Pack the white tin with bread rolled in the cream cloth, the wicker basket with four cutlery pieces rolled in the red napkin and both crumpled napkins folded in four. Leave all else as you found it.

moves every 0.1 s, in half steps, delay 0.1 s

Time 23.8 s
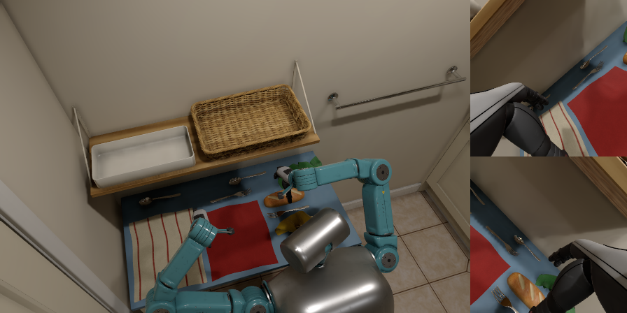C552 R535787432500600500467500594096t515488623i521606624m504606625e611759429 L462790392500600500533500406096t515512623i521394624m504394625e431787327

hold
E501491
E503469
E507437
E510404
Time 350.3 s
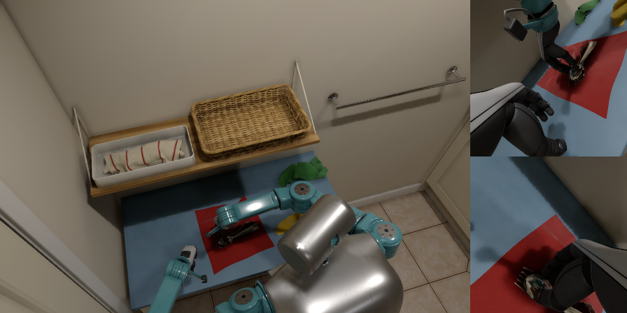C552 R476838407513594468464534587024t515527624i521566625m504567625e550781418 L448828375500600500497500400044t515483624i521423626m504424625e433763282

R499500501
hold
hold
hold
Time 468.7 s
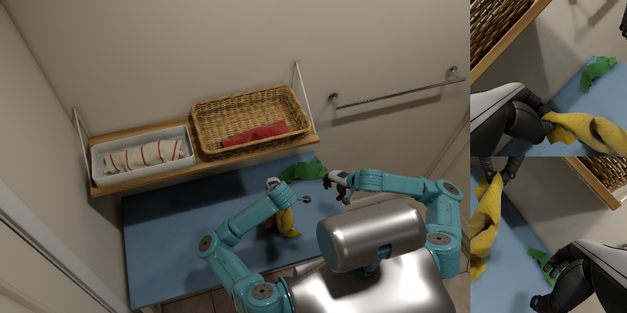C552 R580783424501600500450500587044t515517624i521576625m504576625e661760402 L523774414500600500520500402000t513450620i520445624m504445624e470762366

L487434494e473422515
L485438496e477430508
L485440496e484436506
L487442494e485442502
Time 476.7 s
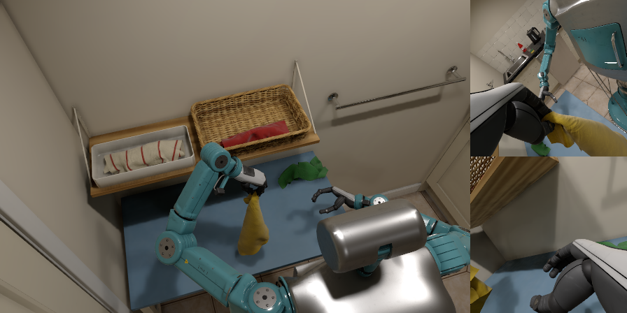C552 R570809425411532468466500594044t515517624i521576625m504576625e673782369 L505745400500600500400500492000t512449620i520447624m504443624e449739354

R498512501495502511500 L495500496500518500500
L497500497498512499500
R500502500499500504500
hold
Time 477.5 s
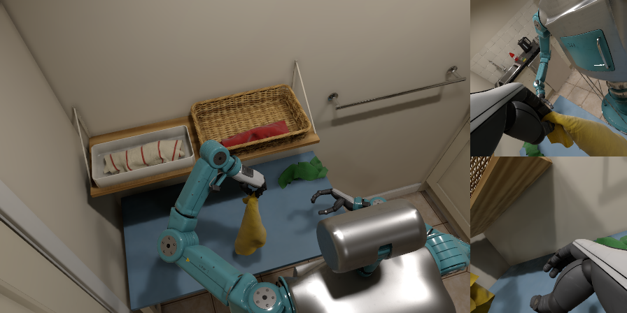C552 R570810425409526468467500594044t515517624i521576625m504576625e670787366 L504745399500600499400500501000t512449620i520447624m504443624e450739356

hold
hold
hold
hold
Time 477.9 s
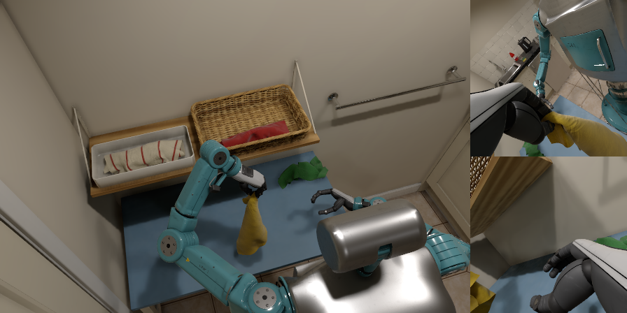C552 R570810425409526468467500594044t515517624i521576625m504576625e670787366 L504745399500600499400500501000t512449620i520447624m504443624e450739356

hold
hold
hold
hold
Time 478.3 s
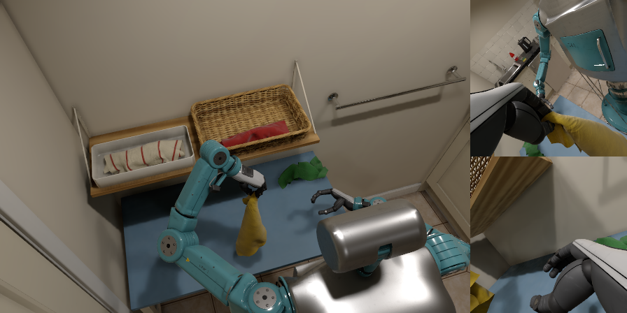C552 R570810425409526468467500594044t515517624i521576625m504576625e670787366 L504745399500600499400500501000t512449620i520447624m504443624e450739356

hold
hold
hold
hold
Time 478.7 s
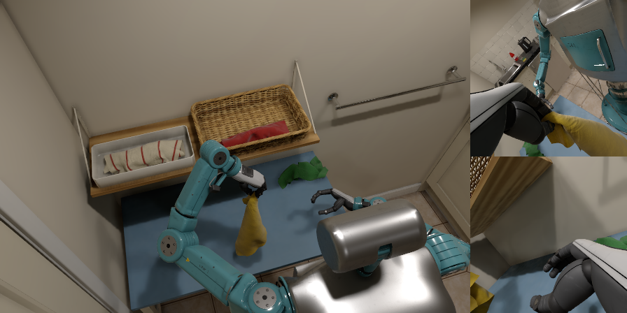C552 R570810425409526468467500594044t515517624i521576625m504576625e670787366 L504745399500600499400500501000t512449620i520447624m504443624e450739356

hold
hold
hold
hold
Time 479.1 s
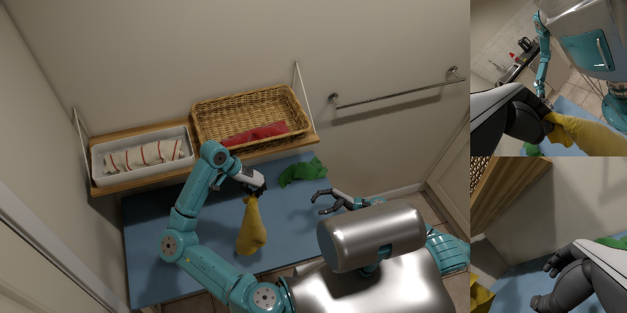C552 R570810425409526468467500594044t515517624i521576625m504576625e670787366 L504745399500600499400500501000t512449620i520447624m504443624e450739356

hold
hold
hold
hold
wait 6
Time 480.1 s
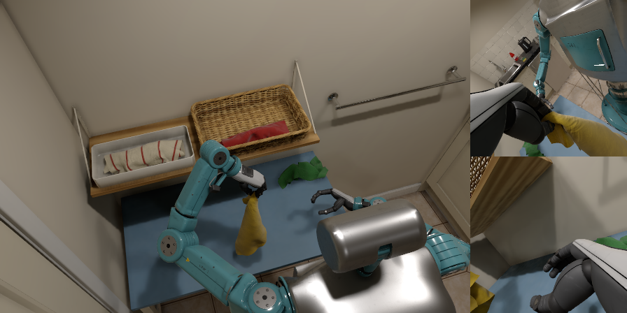C552 R570810425409526468467500594044t515517624i521576625m504576625e670787366 L504745399500600499400500501000t512449620i520447624m504443624e450739356

hold
hold
hold
R475500491498494501500t500501500i500499500
R451500482496490505500t500502500i500498500m500498500
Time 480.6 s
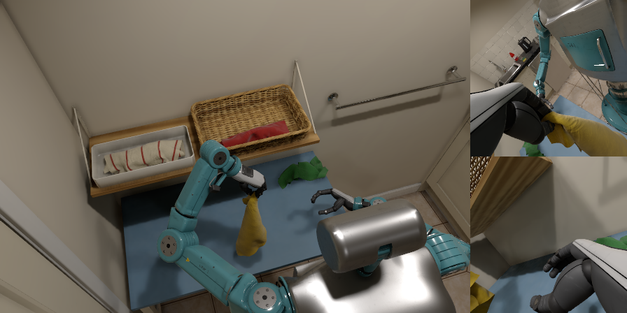C552 R568810424409525466465500594044t515517624i521576625m504576625e669787367 L504745399500600499400500501000t512449620i520447624m504443624e450739356

R434500477496486507500t500504500i500497500
R426500473495484509500t500502500m500498500e452520524
R417500471493480509500t500504500i500497500e443522526
R411500469493480510500t500509498i500494499m500497499e431526524
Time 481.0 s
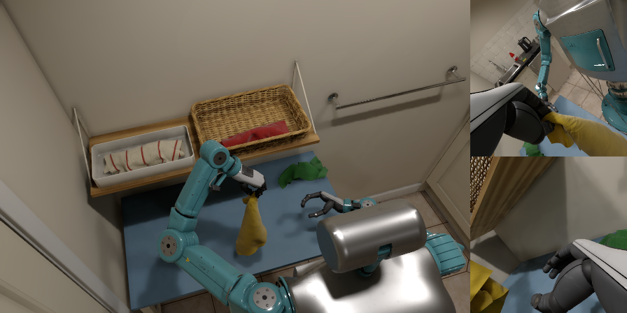C552 R555810419412519457456501590038t515520624i521573625m504574625e659792371 L504745399500600499400500501000t512449620i520447624m504443624e450739356

R406500466493478510500t500501500i500499500m500499500
R406500466495478511500t500505499i500496499m500497499 L500500500
R414500468495480509500t500498501i500500501m500499501
R421500470495482509500t500501500i500499500
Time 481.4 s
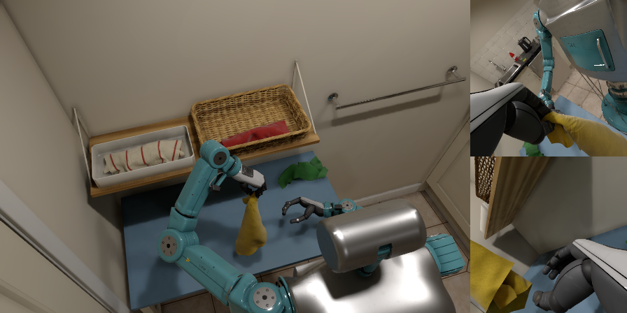C552 R536809412419510442442501582030t515526624i521569625m504571625e642797375 L504745399500600499400500501000t512449620i520447624m504443624e450739356

R432502475496486507500t500507499i500495499m500498500
R443500480496488505500t500501500i500499500m500499500
R466500488t500497501i500502501m500499500
R487500496499498502500i500503501
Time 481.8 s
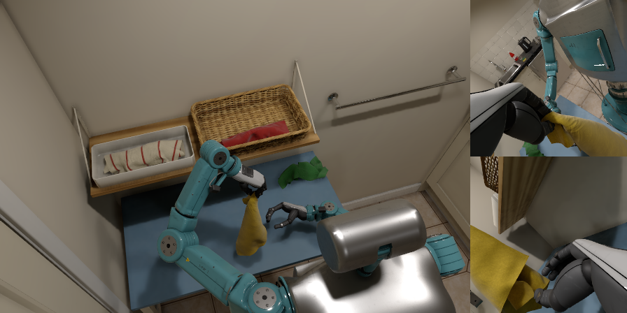C552 R523809407425504434434500575026t515528624i521567625m504570625e630798376 L504745399500600499400500501000t512449620i520447624m504443624e450739356

hold
Rt500499500
hold
hold
hold
